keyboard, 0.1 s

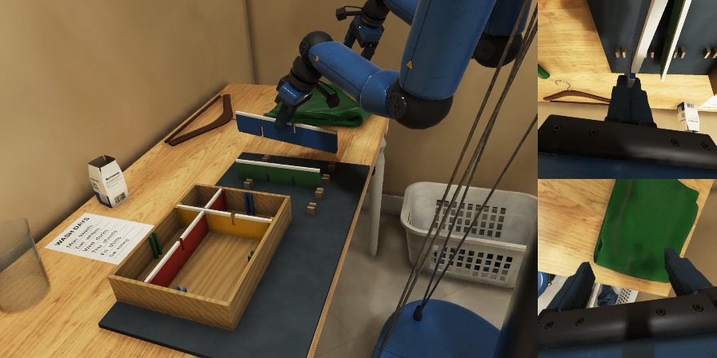R 216 386 1262, -30 88 37, -18 -44 88, 94. L -6 455 1000, -40 87 29, -58 1 -82, 5. Base. Camera 616, -5 53 85, 100 9 0

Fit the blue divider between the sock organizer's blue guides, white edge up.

L> a10 s23 e5 x5
